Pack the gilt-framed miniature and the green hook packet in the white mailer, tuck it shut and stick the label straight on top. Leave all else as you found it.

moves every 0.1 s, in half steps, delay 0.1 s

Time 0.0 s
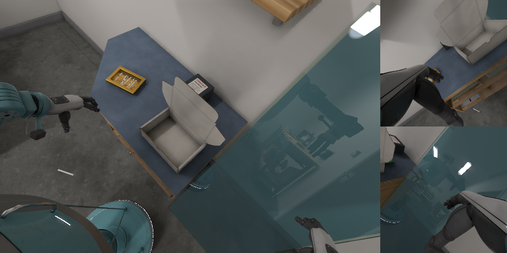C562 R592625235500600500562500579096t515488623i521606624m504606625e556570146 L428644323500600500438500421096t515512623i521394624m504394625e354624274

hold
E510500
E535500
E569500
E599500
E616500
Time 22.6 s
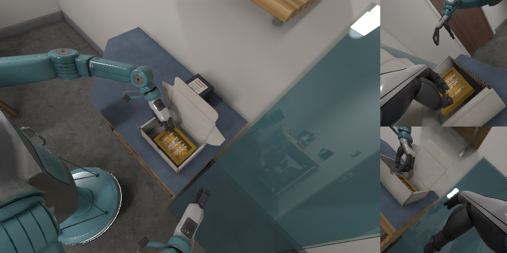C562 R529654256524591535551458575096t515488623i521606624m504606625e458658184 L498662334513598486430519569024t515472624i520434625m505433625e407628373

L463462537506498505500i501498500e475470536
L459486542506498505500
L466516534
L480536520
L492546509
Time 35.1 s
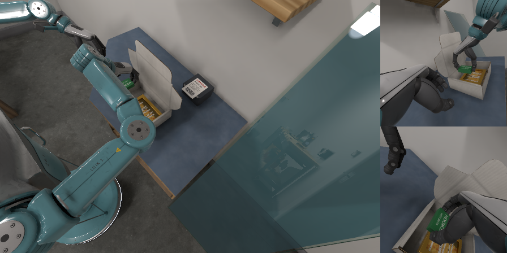C562 R455652374500600500571500571055t515510624i521580625m504581626e483615299 L420647400530585457405523479030t515475624i521431625m504431625e316620391

R500516506500498500500e500498500
R501536511500496500500e500506500
R501554508e498522499
R500566506e500534497
R502572501e498536496
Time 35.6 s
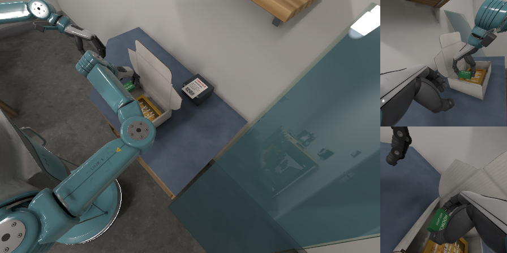C562 R455662376500600500569500572055t515510624i521580625m504581626e482619299 L420647400530585457405523479030t515475624i521431625m504431625e316620391

R500572500
R500558500
R498546499
R500530500
R500518500
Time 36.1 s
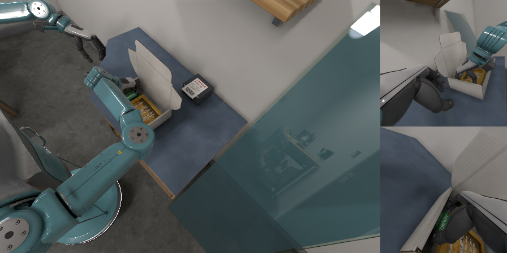C562 R455677376500600500569500572055t515510624i521580625m504581626e481626298 L420647400530585457405523479030t515475624i521431625m504431625e316619391

hold
R500502500
hold
hold
R500496500t500506500i500496500m500498500
R500490500t500501500i500500501m500499500
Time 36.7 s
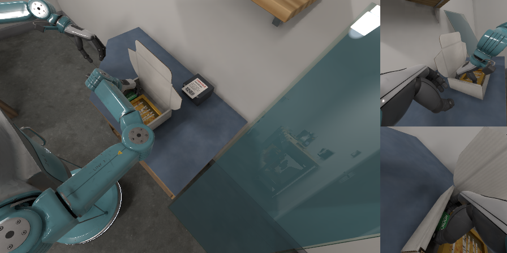C562 R455677376500600500569500572056t515510624i521581625m504581626e481627298 L420647400530585457405523479030t515475624i521431625m504431625e316619391

R500476500t500499500i500501500m500501500
R500460500t500498500i500501500m500502500
R498432499t500498500i500502499m500503500e507460504
R500410494t500497500i500503500m500503500
R512408479505502504500t500493500i500509500m500508500
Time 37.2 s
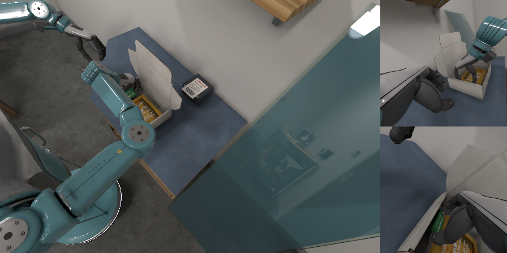C562 R455664376500600500569500572061t515507624i521583625m504584626e483619299 L420647400530585457405523479030t515475624i521431625m504431625e316620391

R532422459509506511500t500495500
R560454433519512518500
R579484410523516525500e597524383
R591500396526518528500e594536355
R592502394526518528500e577540337
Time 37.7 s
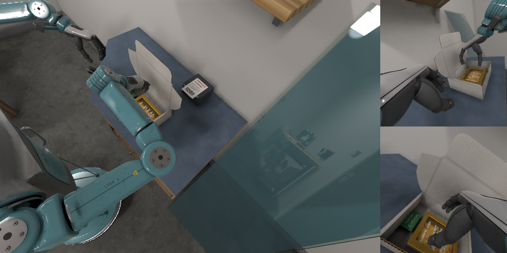C562 R468652360487598516576500566073t515503624i521591625m504591626e498619283 L420647400530585457405523479030t515475624i521431625m504431625e316620391

R592504394526518528500e556538325
R592506394528518529500e534528314
R592506394528518529500e511516308
R591504402526518528500e490498316
R595494425526518528500e479482348
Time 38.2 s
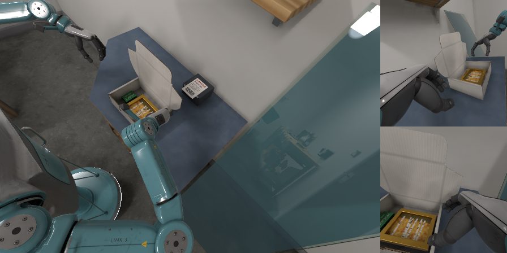C562 R494653331467582547586505551074t515502624i521591625m504591626e509627227 L420647400530585457405523479030t515475624i521431625m504431625e316620391

R598484455526518528500
R591474488525516523500
R573472510521512518500
R542482512
R515494504503504503500
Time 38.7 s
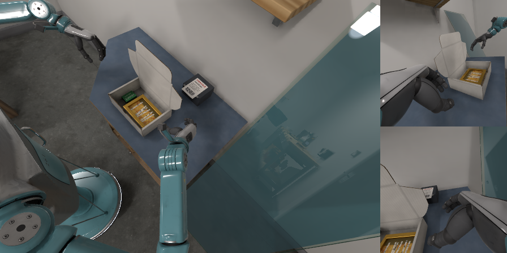C562 R513647328460565565589512543074t515502624i521591625m504591626e506624213 L420647400530585457405523479030t515475624i521431625m504431625e316620391

hold
R499500502500500500500
hold
hold
L523504483505488510500t500503500i500497500m500497500
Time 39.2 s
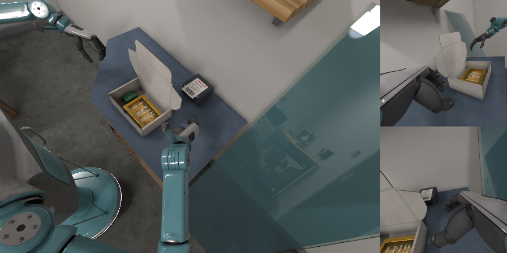C562 R514646328460564565590513543074t515502624i521591625m504591626e506624214 L420647400530585457405523479030t515475624i521431625m504431625e316620391

L545508465513476519500t500509500i500492500m500492500
L565510451518468525500t500514500i500487500m500486500
L576512444521464528500t500517500i500483500m500483500
L582512444522460527500t500517500i500483500m500483500e617502536
L583510445522458527500e644498531
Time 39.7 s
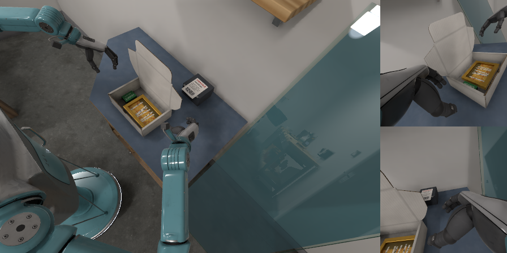C562 R513646328460564565590512543074t515502624i521591625m504591626e506624214 L436651388519596478411507455066t515493624i521412626m504412626e334620398

L582510444524458528500e666494517
L581514445524460528500e674490498
L566524453520468522500
L547538466514476517500
L524554484507486511500
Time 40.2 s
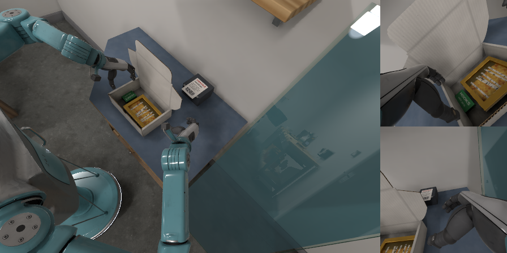C562 R514646328460564565590512542074t515502624i521591625m504591626e506624214 L454656376502600499428500430078t515500624i521407626m504407625e372619397

L508562494
L501560498
L500552500
L500536500
L499522502
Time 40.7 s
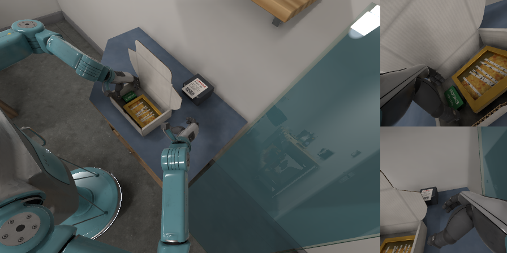C562 R513646328460564565590512543074t515502624i521591625m504591626e506624214 L455670375500600500430500429078t515500624i521407626m504407625e374627395

L499510502
L500504500
hold
hold
L500514500t500497500i500502500m500503500
L500528500t500491500i500508500m500508500e497508500
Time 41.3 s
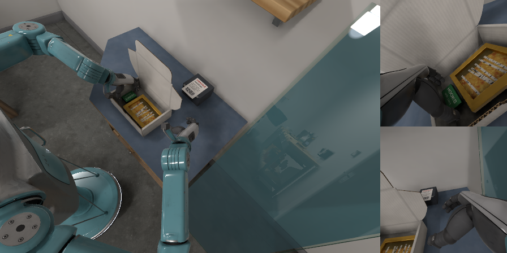C562 R513646328460564565590512543074t515502624i521591625m504591626e506624214 L455672375500600500430500429078t515500624i521407626m504407625e374628395

L500532500t500487500i500511500m500512500
L500526500t500488500i500511500m500512500
L498516499t500489500i500511500m500512500
L498506499t500499500i500501500m500500499
Lt500494500i500502500m500500499
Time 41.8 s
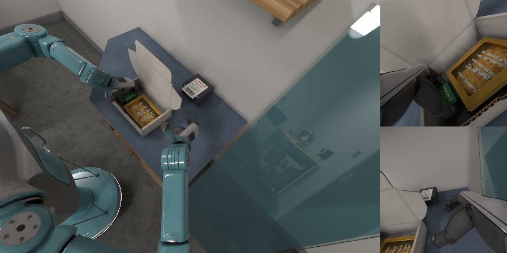C562 R513646328460564565590512543074t515502624i521591625m504591626e506624214 L455677376500600500430500429056t515489624i521418626m504419626e373630395

Lt501489499i500504499m500501499
Li500506499
Lt501488499i500508500m500505500
L501502498i500509500m500506500
L503502497
L504502495t500488499
L504502495
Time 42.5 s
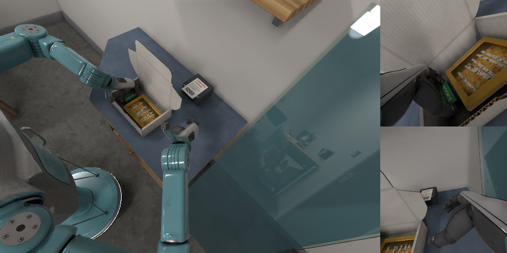C562 R513646328460564565590512543074t515502624i521591625m504591626e506624214 L455678375500600500430500429056t515488624i521418626m504418625e374630395

hold
hold
L501502498
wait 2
L503500497t501494500i500504500m500503500
L503494497t501500500i500500501m500501500
L503478497t500501500i500499500m500499500
L501456498t500501500i500498500m500498500
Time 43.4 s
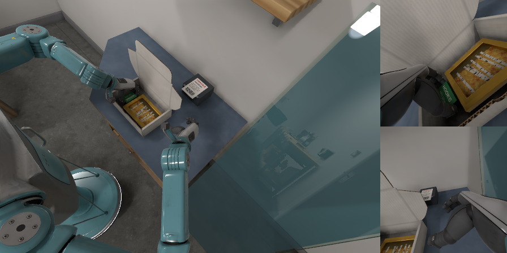C562 R513646328460564565590512543074t515502624i521591625m504591626e506624214 L456677374500600500430500429057t515489625i521417626m504417626e375630394

L498426499t499502500i500498500m500497500
L497400495501500498500t500502500i500497500m500497500e508446506
L497384485503500497500t500508500i500493500m500493500e515436504
L500376472507500495500t500507500e525434498
L508374457511500491500e539432488
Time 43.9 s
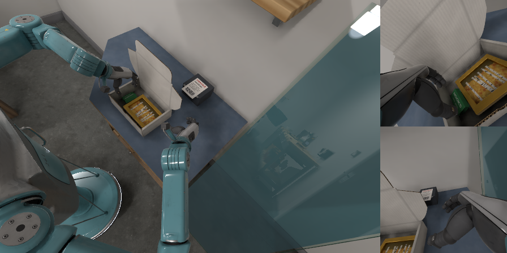C562 R513646328460564565590512543074t515502624i521591625m504591626e506624214 L455653372502600501430502429068t515494625i521411626m504411626e378616395

L512374445514500486500e540402481
L515378439516500485500e535374472
L515384442516500485500e524368463
Re500502500 L513404453512500489500e512388461
L509430468509500492500e506420465
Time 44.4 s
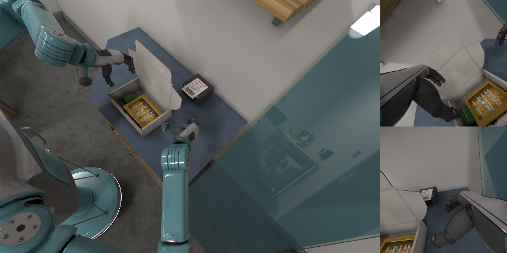C562 R513647328460564565590513543074t515502624i521591625m504591626e506624214 L459624360514598513431519430075t515498625i521409626m504409626e385592389

L504464483
L502488494
hold
L500500500
B499500500
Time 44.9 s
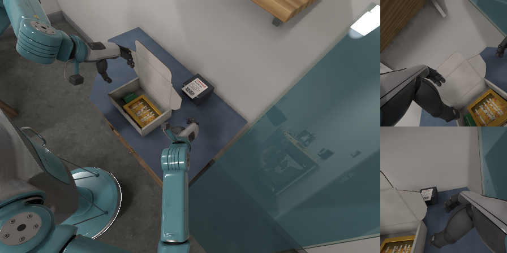C562 R513646328460564565590513543074t515502624i521591625m504591626e506624214 L460614355517597517432524431075t515498625i521409626m504409626e386582385

B491503500
B476507500
B464511500
B461513500
R498500499 B468511500
